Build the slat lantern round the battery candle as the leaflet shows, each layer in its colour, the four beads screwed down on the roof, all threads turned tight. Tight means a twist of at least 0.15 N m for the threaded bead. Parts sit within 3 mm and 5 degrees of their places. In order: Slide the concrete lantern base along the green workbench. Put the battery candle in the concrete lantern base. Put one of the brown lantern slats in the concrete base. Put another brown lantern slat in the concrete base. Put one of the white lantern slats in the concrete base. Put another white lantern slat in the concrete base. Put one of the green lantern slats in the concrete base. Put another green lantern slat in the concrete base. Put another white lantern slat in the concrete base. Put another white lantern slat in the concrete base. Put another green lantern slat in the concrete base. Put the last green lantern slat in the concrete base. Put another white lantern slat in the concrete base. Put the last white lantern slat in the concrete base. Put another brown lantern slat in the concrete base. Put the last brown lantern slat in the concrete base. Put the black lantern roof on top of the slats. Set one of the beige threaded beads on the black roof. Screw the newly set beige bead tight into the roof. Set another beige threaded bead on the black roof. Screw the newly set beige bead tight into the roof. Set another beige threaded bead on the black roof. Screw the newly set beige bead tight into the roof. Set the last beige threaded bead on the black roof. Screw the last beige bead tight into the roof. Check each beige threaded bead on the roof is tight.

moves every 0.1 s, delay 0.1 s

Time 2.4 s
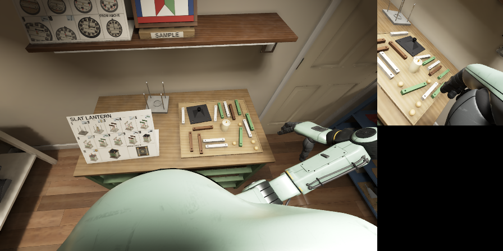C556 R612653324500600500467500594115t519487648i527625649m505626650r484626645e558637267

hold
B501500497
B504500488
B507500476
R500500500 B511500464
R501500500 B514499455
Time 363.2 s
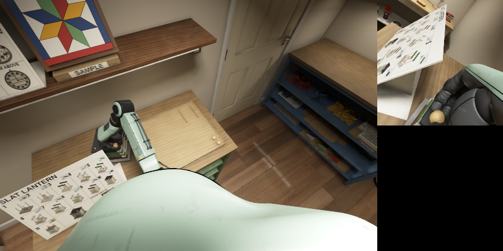C556 R403684339501600499401501488015t519540648i531574650m508574650r487549577e474654276

R500499499501539501500m500495498r500500497
R500499499501538500500r500500497
R500500499501536500500r500500497
R500499499501535500500r500501497
R500499499501534500500
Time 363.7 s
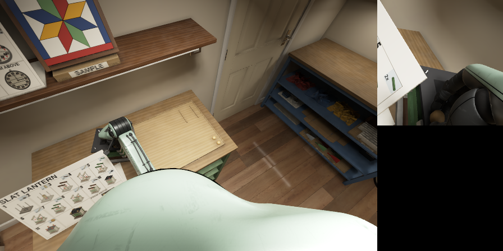C556 R403684339500600500419500558015t519540648i531573650m508574649r487549572e479659261

R500499500501533499500t502510497i498494498r500501497
R500499500500530499500
R500499500500519500500
Rr500502499
hold
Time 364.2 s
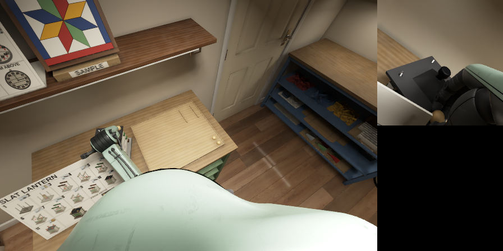C556 R403684339500600500456500590015t520540648i531573649m508573649r487550568e477660258

hold
Rt501505499i499497499m500498499r500499500
R501499500500498500500t499500500i500499500m500500501
R501499500500496500500t500499500i500501500m500501500
R501499500500492500500
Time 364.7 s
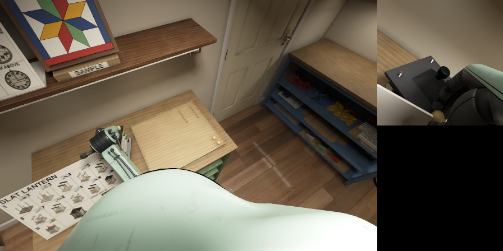C556 R403684339500600500454500589017t520538648i531574650m508574650r487551568e477660258

R500500500500481500500t500499500i500501500m500501500
R500500500500472500500i500501500m500501500
R501500501500468500500t500498500i500502500m500502500
R500500501500466500500m500502499
R500500501499465500500
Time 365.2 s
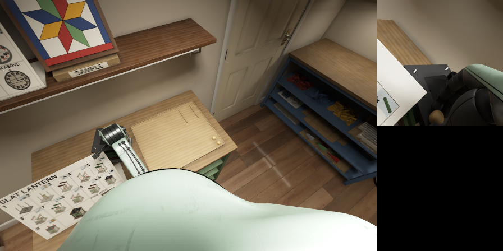C556 R403684339500600501420500559022t520536648i531577650m508576650r487551568e478659263

R500500501499465500500m500501500r500499502
R500500501499463500500r500499506
R500500501499461500500t500499500r500499506
R500500501499460500500r500499507
R500500501499459500500r500499506
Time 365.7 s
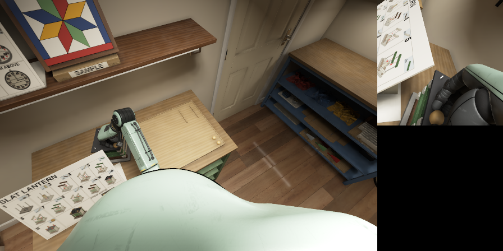C556 R402684340500600501400500499023t520535648i531578650m508578649r487550573e475655275

R500500501499458500500
R500499500499460499500
R500499500499475499500r500500501
hold
R500499499
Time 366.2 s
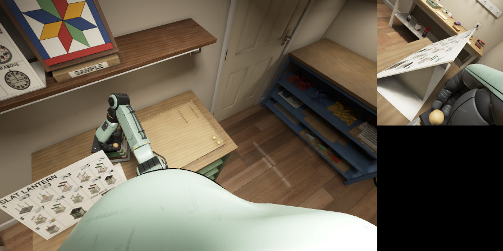C556 R403684340500600500425500434024t520535648i531578650m508578649r487549579e466644291

hold
Rt500501500i500498500m500499500
Rt500504500i500495500m500496500
R500501500500501500500
R500500499500504500500t500503500i500499500m500496500
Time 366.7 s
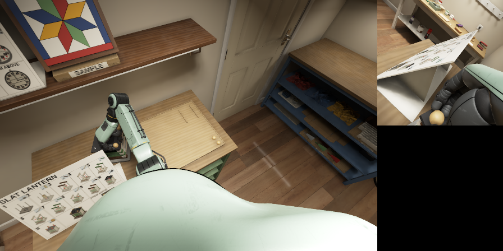C556 R402684340500600500424500435019t520537648i531575650m508576650r487549579e465644291

R501500499500508500500t500501500i500498500m500499500
R501500500500522500500t501506498i499496499m500498499r500500498
R501501500500537500500t501508497m500497498r500500496
R501500499500542500500t501508498i499496498m500496498
R501500498501542500500t501508498i499495498r500500496
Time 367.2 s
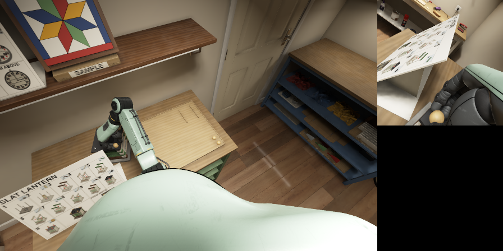C556 R403684340501600500404500472016t519539648i531574650m508575649r487549577e472652280

R500500499501541500500t501508498i499494498m500495498r500500497
R500499499501540501500t502509497r500500497
R500499499501538501500r500501497
R500499499501536500500r500501497
R500500499501535500500t502509498r500501497
